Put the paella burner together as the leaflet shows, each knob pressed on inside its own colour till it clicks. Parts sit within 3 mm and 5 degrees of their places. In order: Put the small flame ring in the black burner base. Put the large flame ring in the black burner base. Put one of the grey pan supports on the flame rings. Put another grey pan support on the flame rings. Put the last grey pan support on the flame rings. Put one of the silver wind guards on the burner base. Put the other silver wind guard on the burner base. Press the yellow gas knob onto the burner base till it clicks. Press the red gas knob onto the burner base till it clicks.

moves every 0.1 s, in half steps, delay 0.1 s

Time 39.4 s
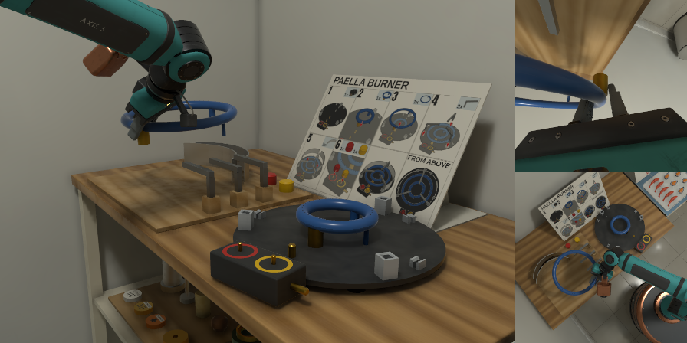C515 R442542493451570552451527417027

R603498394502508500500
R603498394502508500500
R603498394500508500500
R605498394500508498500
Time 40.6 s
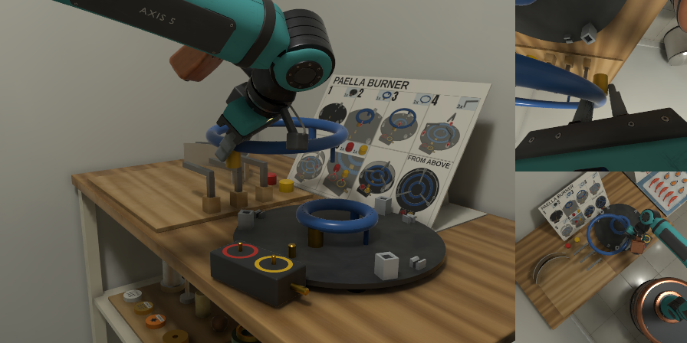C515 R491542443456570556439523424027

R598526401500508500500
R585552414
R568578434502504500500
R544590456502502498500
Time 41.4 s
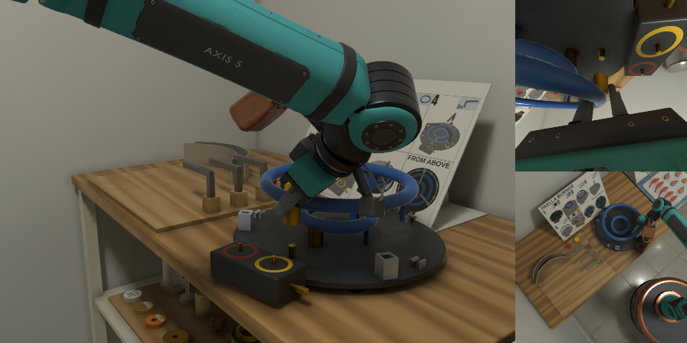C515 R511561424458570557435521426027

R500514498
hold
hold
hold
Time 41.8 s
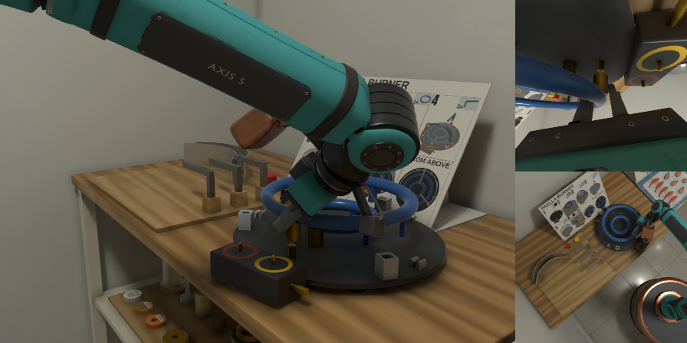C515 R511564424458570557436521426027

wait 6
R498496502
hold
hold
hold
R498494500
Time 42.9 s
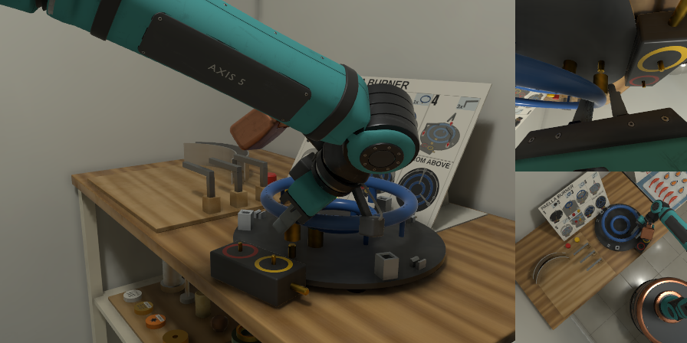C515 R510564424458570557436521426027

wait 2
R500498500
R500502500
R500506500502502496500
R500510500
R498510500
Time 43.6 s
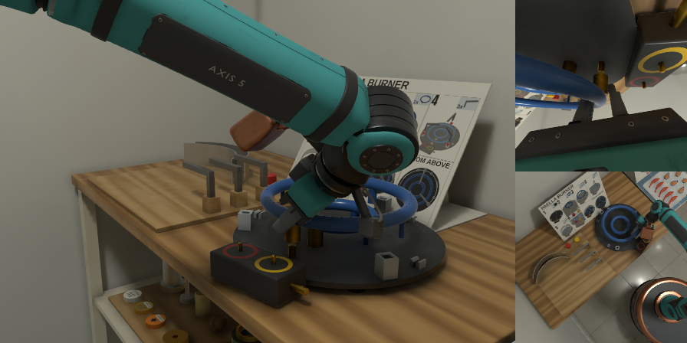C515 R511565424458571557435521427027

R500510500
R500510500
R500512498
R498512498502500498500
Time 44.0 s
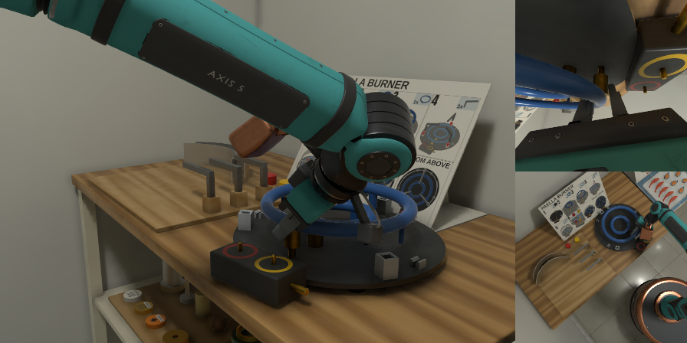C515 R511568425459571557435521427027

R498512498
R498510500
R500510500
R500508500
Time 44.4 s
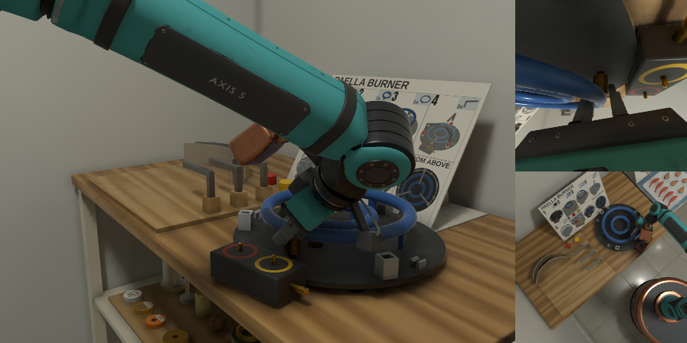C515 R510570424458571556435520427027

hold
hold
hold
R498498500500500500513
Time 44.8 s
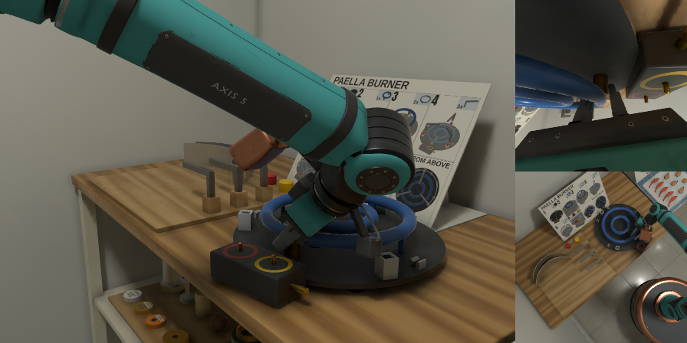C515 R510572424458571556435520427027

hold
hold
hold
R498496500
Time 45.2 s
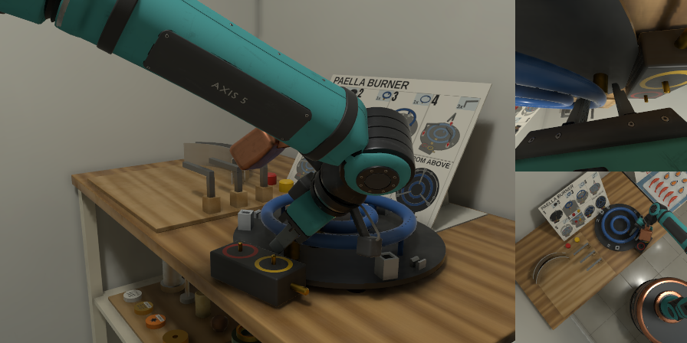C515 R510571425458571556435520427040

R498482498
R493462495
R489438491
R485420491
